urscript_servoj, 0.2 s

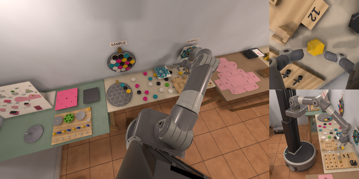R joints 12 73 3 52 -22 64 -93, 777 -138 26, 1 -2 -100, 38 92 -2, 47, tips 0 -36 158, 30 124 157, 0 34 160, -30 124 158. Torso joints 830. Base. Head 19 64. Camera -1 176 878, 41 14 -90, 32 -95 0
servoj([0.2033, 1.2670, 0.0502, 0.9089, -0.3903, 1.1197, -1.6204])
rq_move(177)
set_thumb([0.000, -0.036, 0.158])
set_index([0.030, 0.124, 0.157])
set_middle([0.000, 0.034, 0.160])
set_ring([-0.030, 0.124, 0.158])
set_torso([0.830])
set_base([0.000, 0.000, 0.0000])
set_head([0.3268, 1.1214])

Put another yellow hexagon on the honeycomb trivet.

servoj([0.2262, 1.2832, 0.0728, 0.8974, -0.3686, 1.1168, -1.6310])
rq_move(176)
set_ring([-0.030, 0.126, 0.156])
set_head([0.3251, 1.1203])
